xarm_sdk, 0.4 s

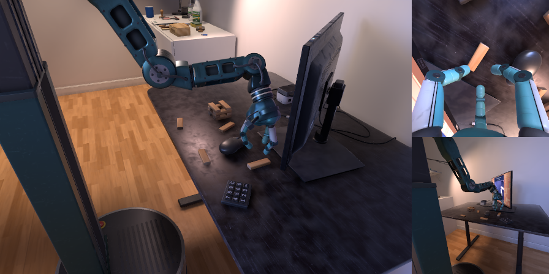R 497 -178 807, 4 -1 -100, -6 100 -1, 47, tips 0 -32 152, 28 16 153, -27 16 152. Base. Camera 82 -748 1282, 31 78 -55, 93 -37 0
arm.set_servo_cartesian([497.3, -177.6, 806.7, -179.5, 2.4, -176.7])
arm.set_gripper_position(268)
arm.move_thumb(0.0, -31.7, 152.3)
arm.move_index(27.7, 16.0, 152.8)
arm.move_middle(-26.9, 15.6, 152.2)
base.move(0.0, 0.0, 0.0)

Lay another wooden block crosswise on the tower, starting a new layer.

arm.set_servo_cartesian([488.2, -189.0, 801.6, -180.0, 0.4, -177.7])
arm.set_gripper_position(272)
arm.move_thumb(0.0, -32.2, 152.3)
arm.move_index(27.7, 15.8, 152.8)
arm.move_middle(-27.3, 15.5, 152.3)
